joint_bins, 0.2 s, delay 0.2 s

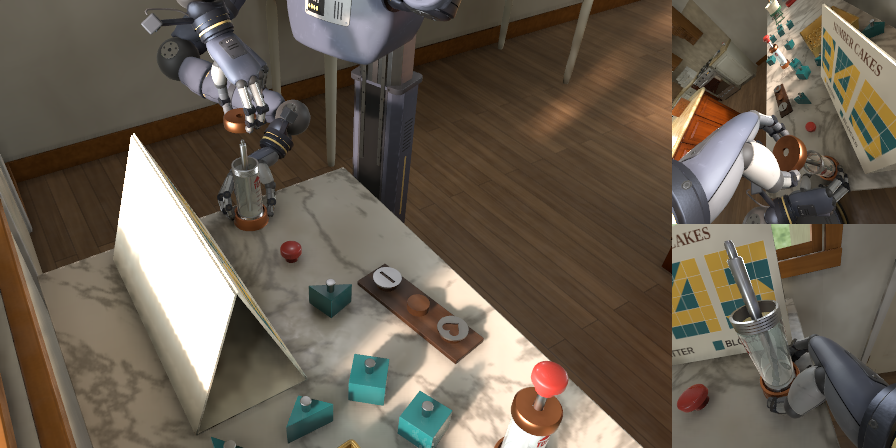R joints 55 9 -103 103 -7 -93 160, 477 94 18, 51 55 -67, 76 -64 5, 59, tips 15 10 124, 24 84 125, 6 84 125, -10 43 56, -22 42 51. L joints 122 10 -119 97 109 -101 159, 479 97 238, 0 0 -100, -7 -100 0, 53, tips 15 -13 124, 24 -82 125, 7 -81 126, -10 -42 58, -22 -41 52. Torso joints 740. Base. Camera 1091 816 787, -59 -48 -65, -63 77 0

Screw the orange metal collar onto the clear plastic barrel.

128 128 128 128 128 128 128 118 128 128 128 128 128 128 128 128 128 128 128 128 128 128 128 119 125 124 128 122 135 134 102 128 128 128 128 128 128 128 128 128 128 128 128 128 128 128 128 128 128 128
